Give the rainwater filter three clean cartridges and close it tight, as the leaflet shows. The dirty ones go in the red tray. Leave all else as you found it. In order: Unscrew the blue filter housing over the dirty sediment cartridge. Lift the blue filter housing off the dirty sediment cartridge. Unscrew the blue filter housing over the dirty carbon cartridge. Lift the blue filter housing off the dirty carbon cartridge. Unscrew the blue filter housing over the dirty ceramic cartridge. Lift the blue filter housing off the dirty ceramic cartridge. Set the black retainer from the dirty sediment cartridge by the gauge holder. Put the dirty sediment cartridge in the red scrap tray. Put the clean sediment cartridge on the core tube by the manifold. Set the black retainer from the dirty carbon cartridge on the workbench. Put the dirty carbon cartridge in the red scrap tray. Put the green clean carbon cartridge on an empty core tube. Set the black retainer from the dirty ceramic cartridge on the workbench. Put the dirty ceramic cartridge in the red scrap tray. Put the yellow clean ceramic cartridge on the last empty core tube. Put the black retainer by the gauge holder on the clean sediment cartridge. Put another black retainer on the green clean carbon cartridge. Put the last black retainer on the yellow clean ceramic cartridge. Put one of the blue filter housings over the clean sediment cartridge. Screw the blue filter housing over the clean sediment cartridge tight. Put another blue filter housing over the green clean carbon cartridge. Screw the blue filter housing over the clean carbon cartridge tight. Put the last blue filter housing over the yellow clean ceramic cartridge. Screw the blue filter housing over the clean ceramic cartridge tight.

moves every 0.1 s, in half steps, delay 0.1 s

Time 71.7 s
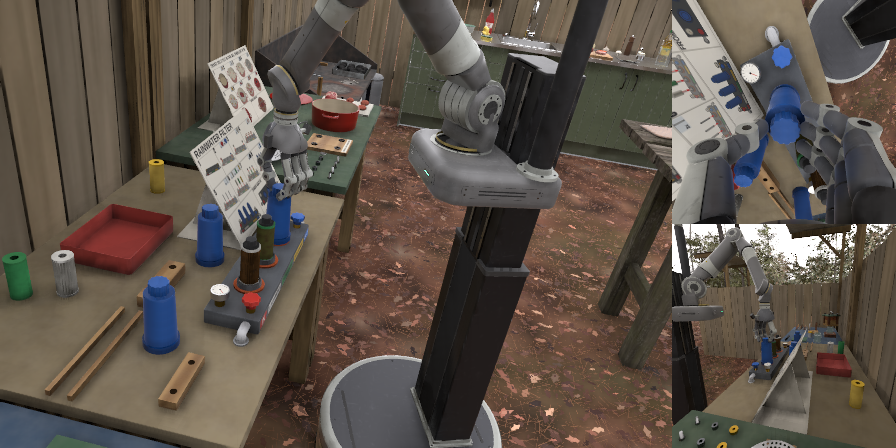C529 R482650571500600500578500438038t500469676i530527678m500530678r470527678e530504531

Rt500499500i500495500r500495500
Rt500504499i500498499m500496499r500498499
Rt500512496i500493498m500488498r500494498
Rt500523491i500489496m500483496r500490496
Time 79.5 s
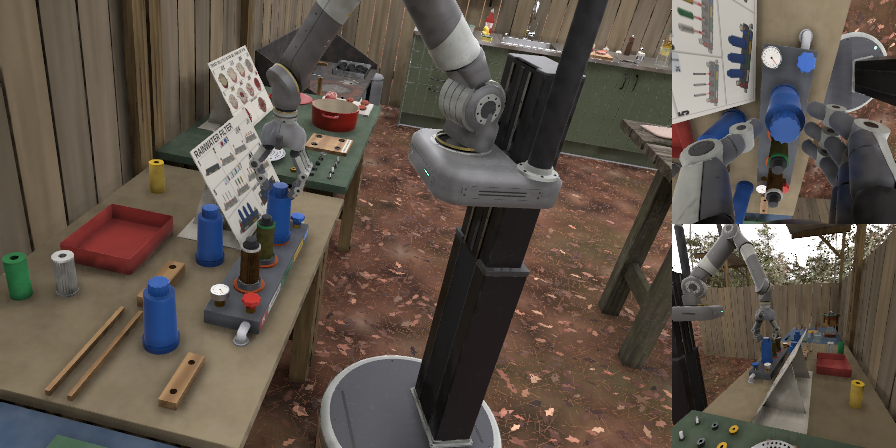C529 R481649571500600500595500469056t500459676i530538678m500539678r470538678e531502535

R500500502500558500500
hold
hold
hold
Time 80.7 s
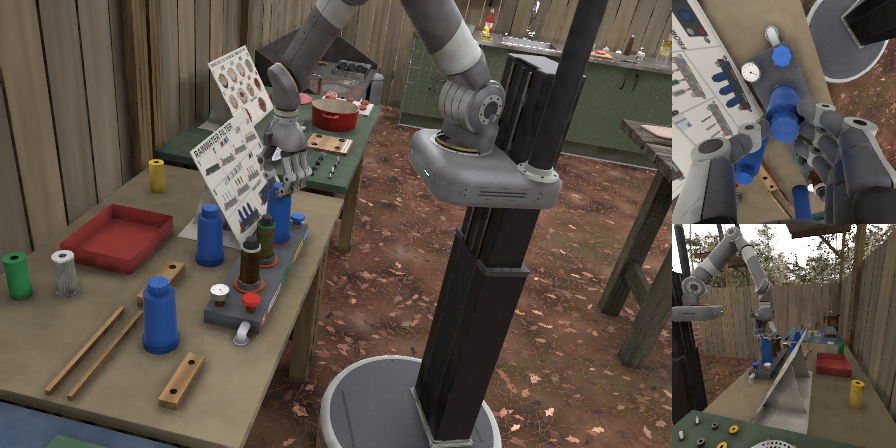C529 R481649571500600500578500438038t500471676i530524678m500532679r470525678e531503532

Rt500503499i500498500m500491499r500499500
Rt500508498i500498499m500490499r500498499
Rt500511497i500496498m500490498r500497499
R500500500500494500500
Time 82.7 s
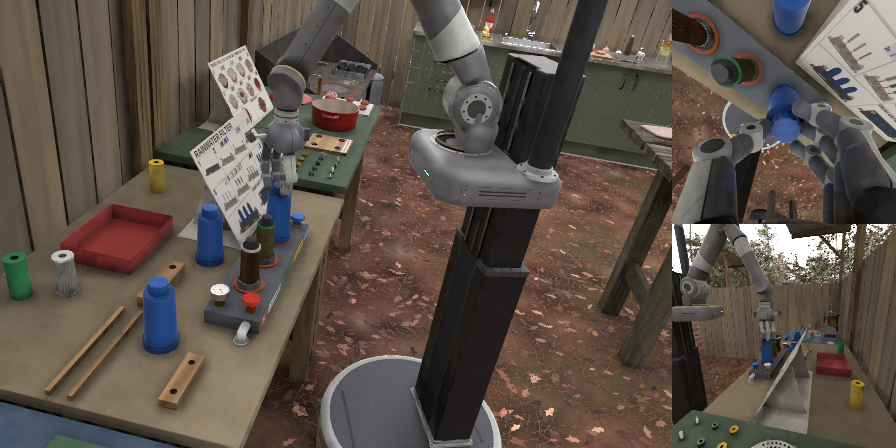C529 R482649570500600501442499581036t500472676i530519676m500531679r470520676e535496563

R500500504498398500500e504502546
R500500504498398498500
R498500502500396498500
R498500502500396500500
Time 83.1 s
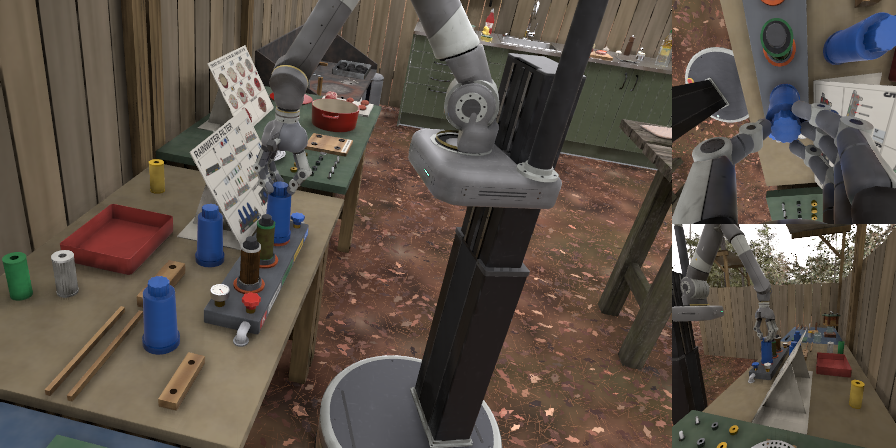C529 R483648571500600500401500514036t500472676i530519676m500532679r470520676e536496572

R498500502500398500500
R498500502500398500500
R498500500500398498500
R498500500500398498500
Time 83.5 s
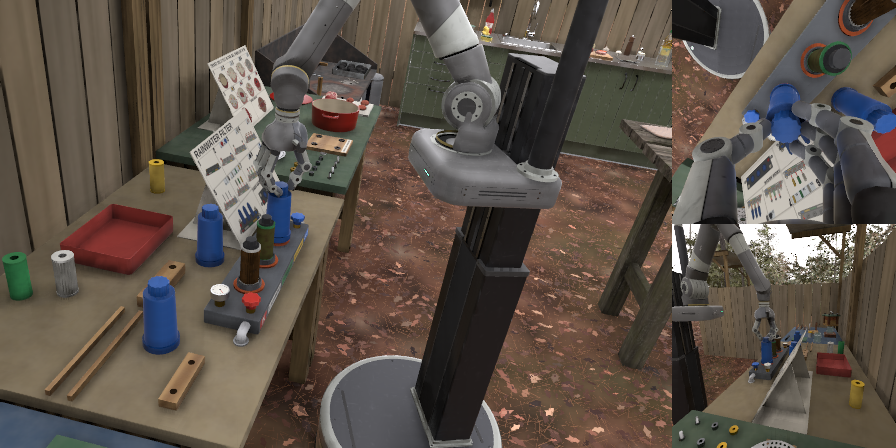C529 R482648571499600500422500438036t500472676i530519676m500532679r470520676e537497579

R498500500500398500500
R498500500500396500500
R498500498500396500500e503512540
R498500498500398500500
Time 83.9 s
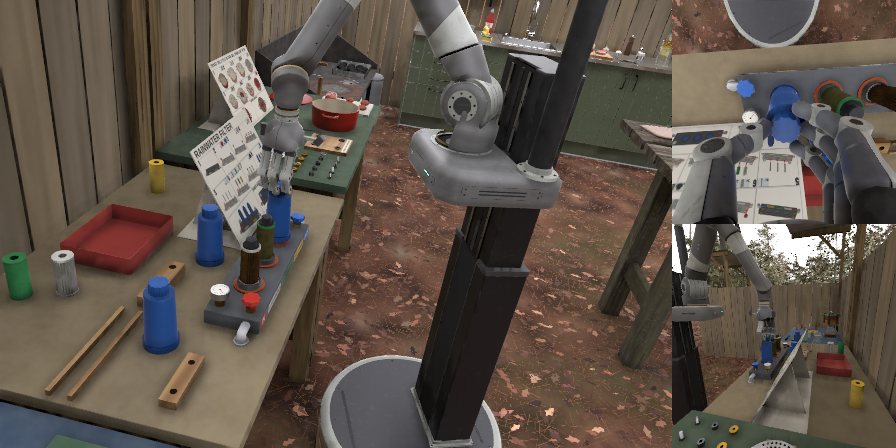C529 R482648571500600500490500400036t500472676i530519676m500532679r470520676e538499588

R500500498502398500500
R500500498502396500500
R500500498500396498500
R500500498500406500500
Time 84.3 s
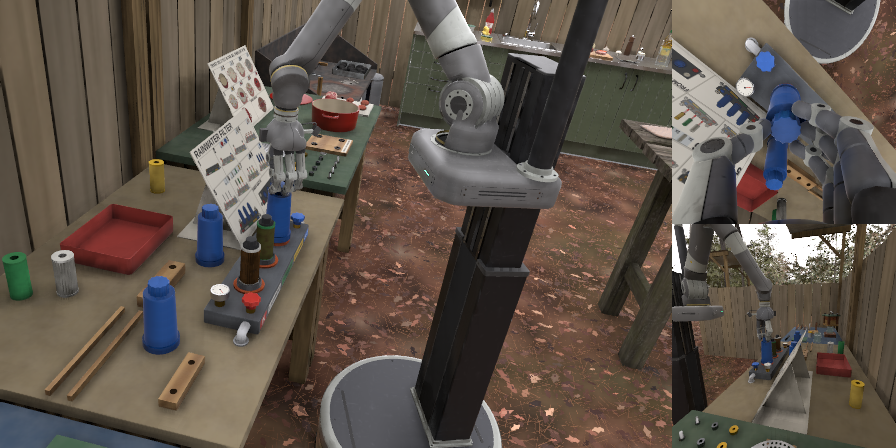C529 R481648571500600500565500424036t500472676i530519676m500532679r470520676e539502595

R500500498500442500500
hold
R502500500500498500500
R502500500
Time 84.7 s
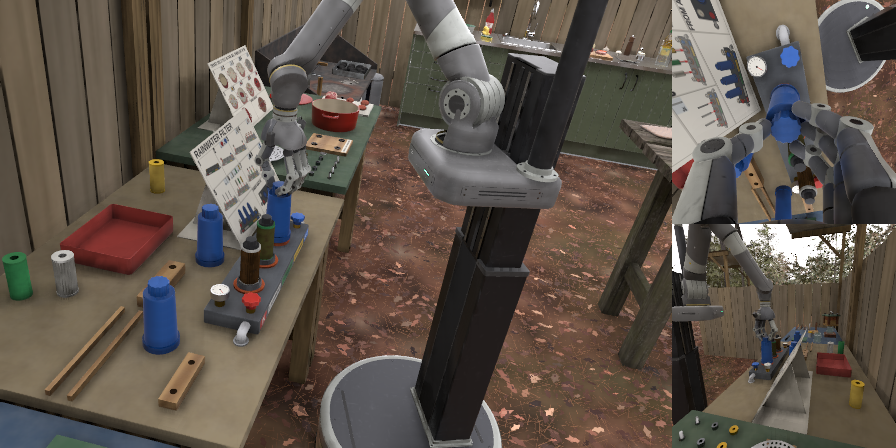C529 R481648571500600500588500452036t500472676i530519676m500532679r470520676e539503598

hold
Rt500507498m500492498
Rt500502499m500497499
Rt500499500i500501500m500501500r500501500
Rt500498500i500502500m500502500r500502500
R500500500500508500500t500497500i500504500m500504500r500504500
R500500500500544500500t500496500i500505500m500505500r500505500
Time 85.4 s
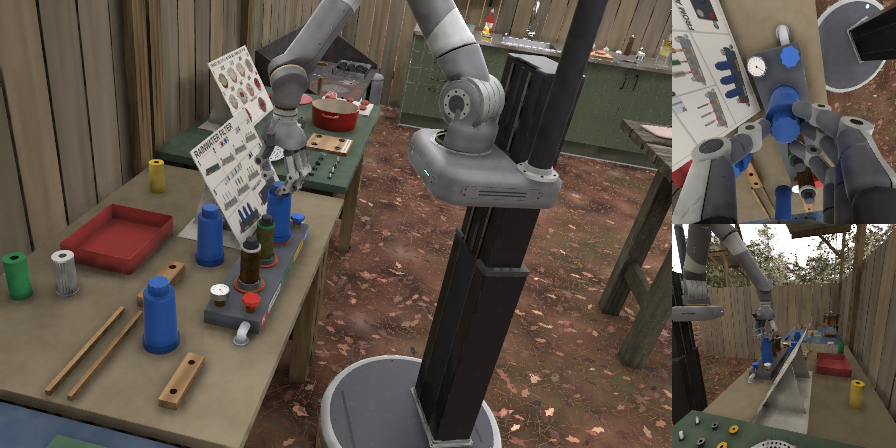C529 R481648571500600500587500451040t500470676i530520676m500533679r470521676e539503597

R502500502502584500500t500488500i500516501m500510500r500515501
R502500500502600500500t500490499i500516501m500505499r500515501
R500500500500604502500t500493499i500513501m500502499r500512501e498490472
R500498502500604502500t500498500m500498499r500506501
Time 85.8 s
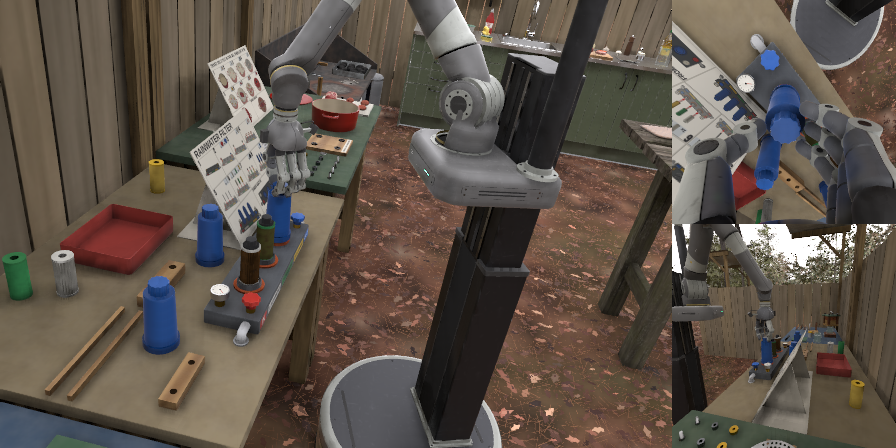C529 R482648571500600500541500409057t500460676i530534677m500541679r470534677e538500591

R502498502500602500500r500503501
R502500498500602500500
R502500498500602500500
R502500500500604500500
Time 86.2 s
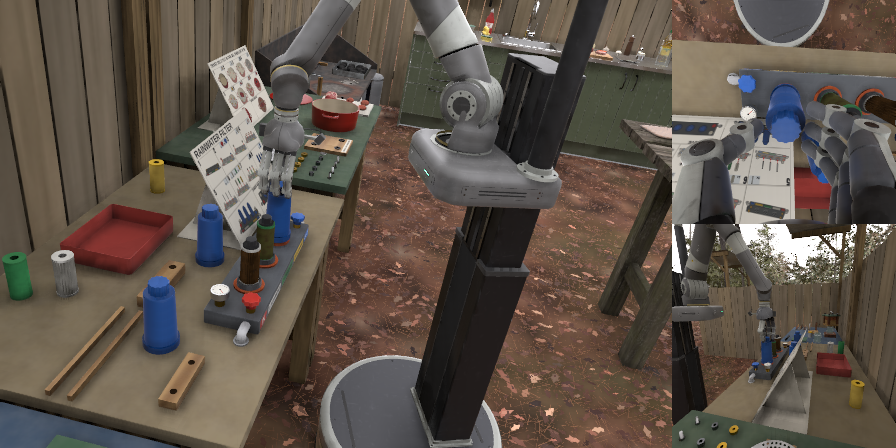C529 R482648571500600500463500407056t500459676i530538678m500539678r470538678e538498583

R502500500500602500500i500501500
R502500498500602500500
R500500498500602500500
R500498498500602500500
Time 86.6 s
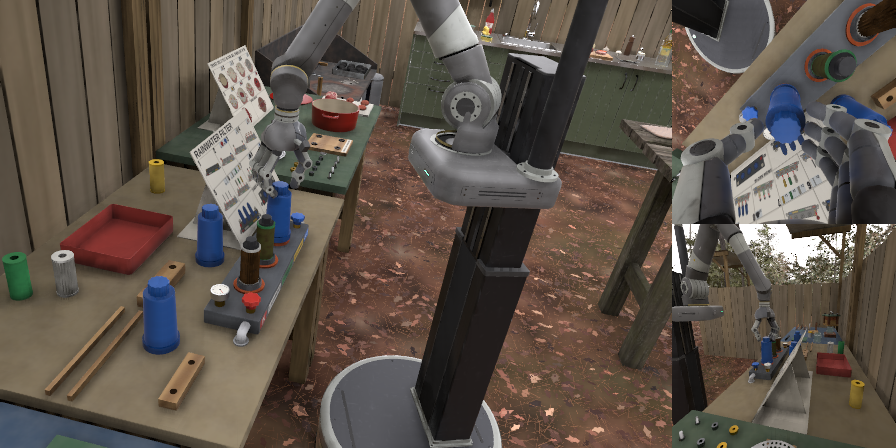C529 R482648571500600500407500463056t500460676i530538678m500539678r470538678e536497575

R500498498500602502500
R500500498500602502500
R500500498500602500500
R500500498500604500500
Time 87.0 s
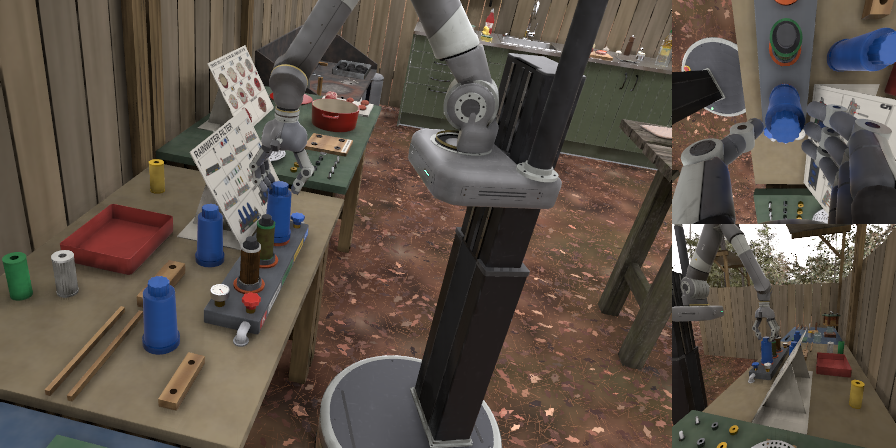C529 R482648571500600500409500542056t500460676i530538678m500539678r470538678e536496567

R500500500500602500500
R498500500500602500500
R498500498500602500500e496502472
R498500498500602500500
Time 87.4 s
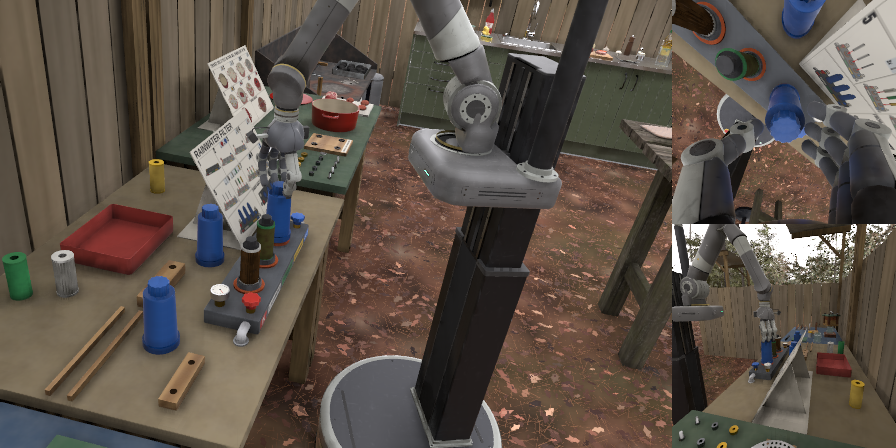C529 R482648570500600500468500595056t500460676i530538678m500539678r470538678e535496560

R500500500500602500500
R500500500500602500500
R498500500502602500500
R498500502502602500500
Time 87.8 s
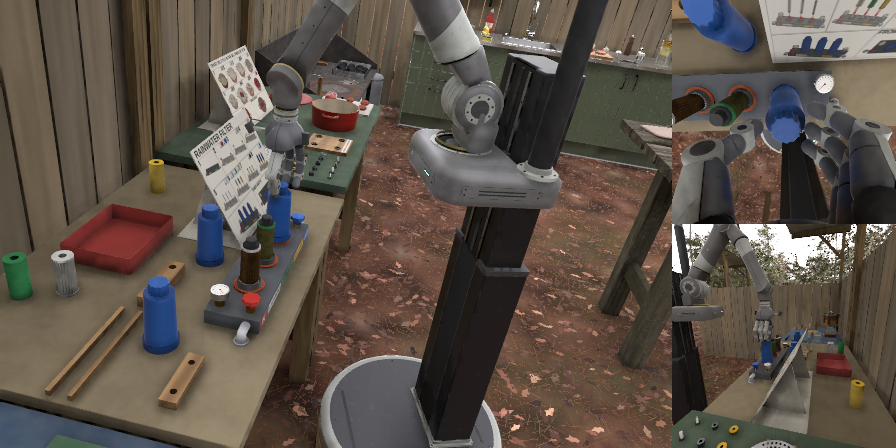C529 R482648570500600500546500589056t500460676i530538678m500539678r470538678e534497552

R498500502500602500500
R500500502500602500500
R500500502502602500500
R500500500502602500500e497510462
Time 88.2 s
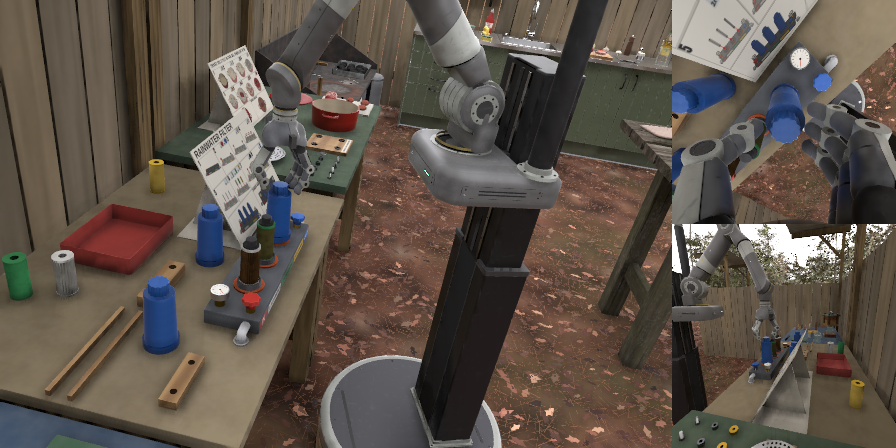C529 R481648571500600500596500529056t500460676i530538678m500539678r470538678e532499542

R500500500500602500500
R500500504500602500500
R500502502500594500500
R500500498500558500500
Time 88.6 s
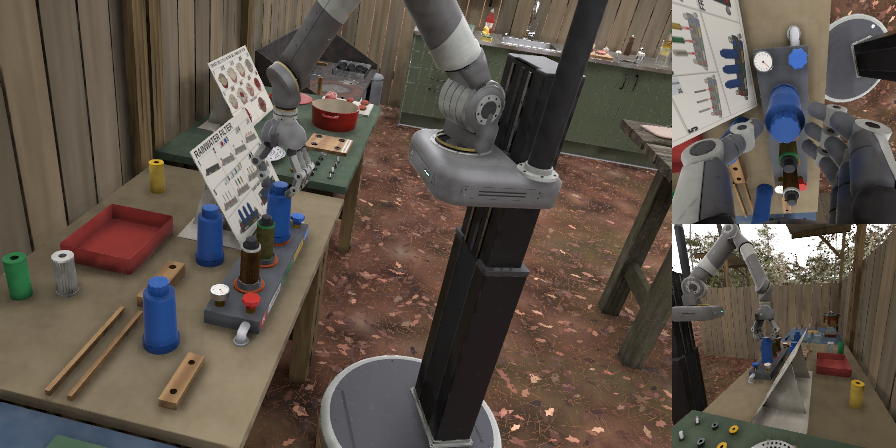C529 R481648571500600500583500444056t500460676i530538678m500539678r470538678e531502534

R502500500502518500500
hold
hold
Rt500505500i500497500m500496500r500495500
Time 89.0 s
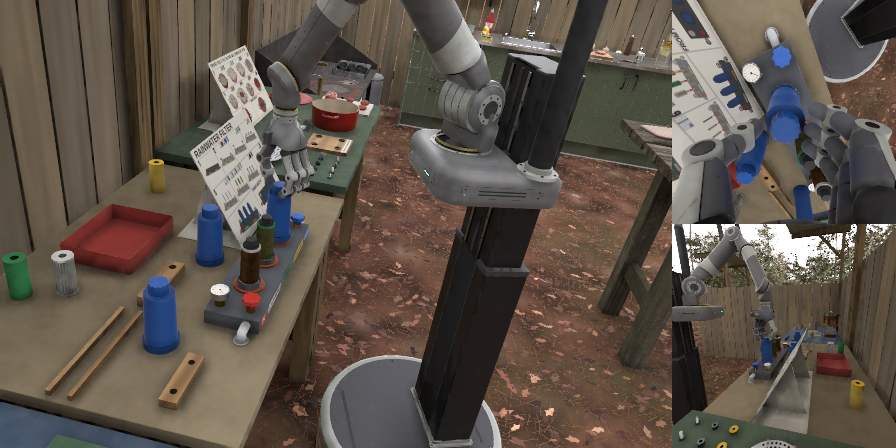C529 R482648571500600500578500438056t500460676i530538678m500539678r470538678e531503532

R500500500500500500500t500512500i500489500m500488500r500488500
Rt500512500m500488500r500488500
Rt500513500i500489500m500488500r500487500
Rt500506500i500490501m500501500r500494500
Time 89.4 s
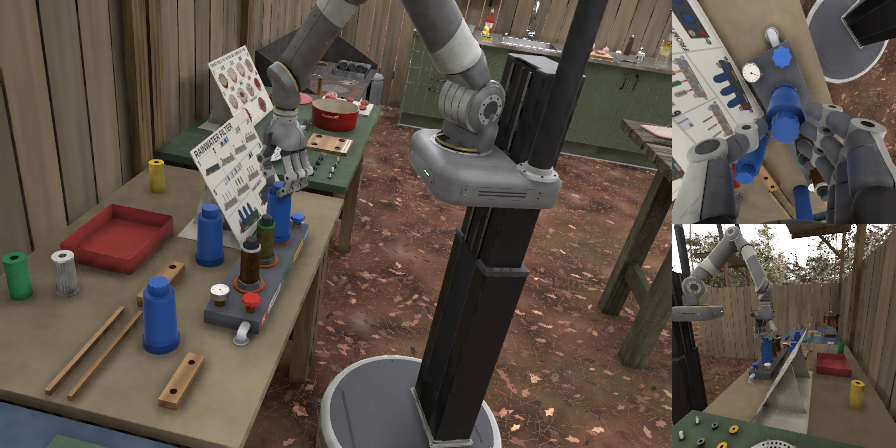C529 R482648571500600500578500437038t500469676i530529678m500531678r470528678e531503532

Rt500500499i500496501r500494500
Rt500499499i500495500m500501499
Rt500505498i500500499m500495499r500498499
Rt500509498i500499499m500493499r500498499
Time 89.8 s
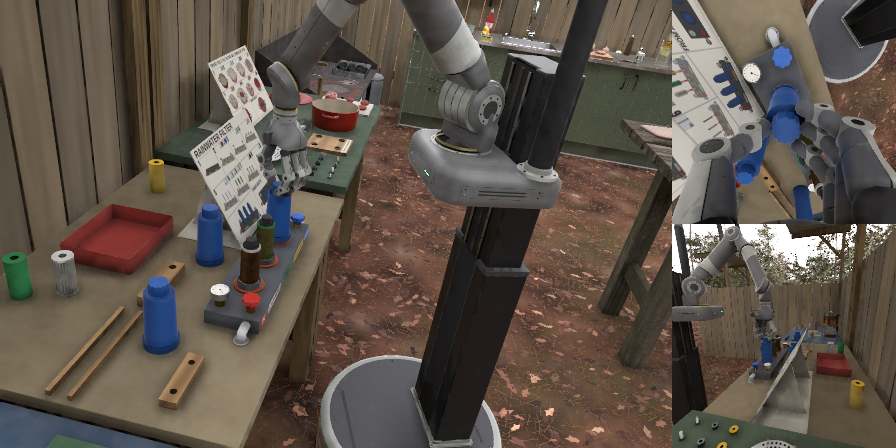C529 R481648571500600500578500438038t500470676i530522678m500532678r470521678e531503532

Rt500513497i500498499m500491499r500497499
R500500500500492500500r500497499
R500500498500456500500m500491498
R502500498500416500500t500510497
R502498498500398500500
